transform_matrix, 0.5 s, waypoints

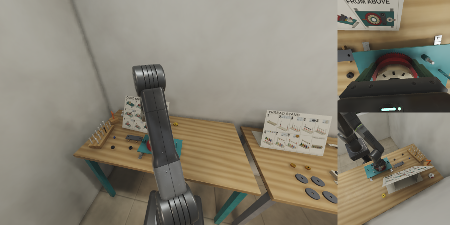R 514 149 904, 0 0 -100, -10 -99 0, 103. Base. Camera -81 10 1562, 82 8 -57, 10 -100 0
matrix: 0.995 -0.104 -0.005 0.514 -0.104 -0.995 0.001 0.149 -0.005 0.000 -1.000 0.904; gripper: 0.103
base: 0.000 0.000 0.000

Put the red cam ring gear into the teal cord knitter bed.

matrix: 0.994 -0.105 0.004 0.516 -0.105 -0.994 0.003 0.149 0.004 -0.004 -1.000 0.912; gripper: 0.110
